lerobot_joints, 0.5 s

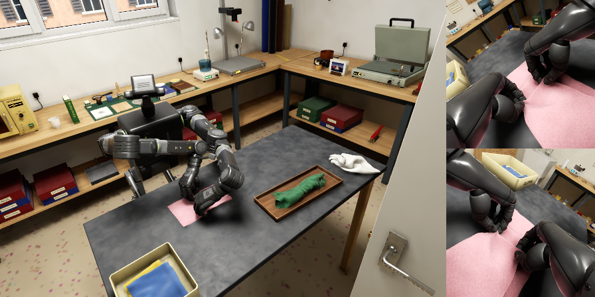R joints 124 1 -112 99 89 -102 168, 485 -25 18, 25 2 -97, 29 -96 5, 0, tips 15 43 122, 18 57 125, 4 56 125, -12 57 120, -27 53 109. L joints 98 -5 -76 23 119 -101 -76, 560 -28 18, -24 5 -97, 40 92 -5, 0, tips 12 -47 120, 19 -57 126, 4 -56 125, -12 -57 120, -27 -52 110. Torso joints 177. Base. Camera 1288 -392 823, -70 47 -54, 59 80 -8
{"right_j1.pos": 123.8, "right_j2.pos": 1.4, "right_j3.pos": -112.5, "right_j4.pos": 99.1, "right_j5.pos": 88.7, "right_j6.pos": -101.9, "right_j7.pos": 168.5, "right_grip.pos": 0, "right_thumb_x.pos": 15.5, "right_thumb_y.pos": 43.1, "right_thumb_z.pos": 121.7, "right_index_x.pos": 18.3, "right_index_y.pos": 56.9, "right_index_z.pos": 125.1, "right_middle_x.pos": 3.8, "right_middle_y.pos": 56.0, "right_middle_z.pos": 125.0, "right_ring_x.pos": -12.0, "right_ring_y.pos": 56.7, "right_ring_z.pos": 119.8, "right_little_x.pos": -27.0, "right_little_y.pos": 52.9, "right_little_z.pos": 109.5, "left_j1.pos": 98.3, "left_j2.pos": -5.1, "left_j3.pos": -76.4, "left_j4.pos": 23.2, "left_j5.pos": 118.6, "left_j6.pos": -101.4, "left_j7.pos": -75.7, "left_grip.pos": 0, "left_thumb_x.pos": 11.9, "left_thumb_y.pos": -47.0, "left_thumb_z.pos": 120.4, "left_index_x.pos": 18.9, "left_index_y.pos": -57.0, "left_index_z.pos": 125.9, "left_middle_x.pos": 3.6, "left_middle_y.pos": -56.3, "left_middle_z.pos": 124.8, "left_ring_x.pos": -11.9, "left_ring_y.pos": -57.5, "left_ring_z.pos": 120.4, "left_little_x.pos": -27.3, "left_little_y.pos": -52.2, "left_little_z.pos": 109.6, "t1.pos": 176.8, "forward.pos": 0.0, "left.pos": 0.0, "turn_left.pos": 0.0}

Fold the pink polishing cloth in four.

{"right_j1.pos": 125.8, "right_j2.pos": 2.4, "right_j3.pos": -110.3, "right_j4.pos": 99.2, "right_j5.pos": 90.7, "right_j6.pos": -103.6, "right_j7.pos": 166.9, "right_grip.pos": 0, "right_thumb_x.pos": 19.2, "right_thumb_y.pos": 69.4, "right_thumb_z.pos": 108.5, "right_index_x.pos": 19.3, "right_index_y.pos": 37.5, "right_index_z.pos": 117.0, "right_middle_x.pos": 4.8, "right_middle_y.pos": 46.3, "right_middle_z.pos": 120.9, "right_ring_x.pos": -12.0, "right_ring_y.pos": 56.4, "right_ring_z.pos": 119.8, "right_little_x.pos": -28.0, "right_little_y.pos": 51.9, "right_little_z.pos": 109.5, "left_j1.pos": 100.6, "left_j2.pos": -6.0, "left_j3.pos": -75.2, "left_j4.pos": 21.4, "left_j5.pos": 118.6, "left_j6.pos": -103.2, "left_j7.pos": -74.4, "left_grip.pos": 0, "left_thumb_x.pos": 19.6, "left_thumb_y.pos": -69.1, "left_thumb_z.pos": 108.6, "left_index_x.pos": 19.6, "left_index_y.pos": -36.6, "left_index_z.pos": 117.5, "left_middle_x.pos": 4.5, "left_middle_y.pos": -46.2, "left_middle_z.pos": 120.3, "left_ring_x.pos": -11.9, "left_ring_y.pos": -56.4, "left_ring_z.pos": 119.6, "left_little_x.pos": -27.3, "left_little_y.pos": -51.2, "left_little_z.pos": 109.6, "t1.pos": 177.0, "forward.pos": 0.1, "left.pos": 0.0, "turn_left.pos": 0.0}
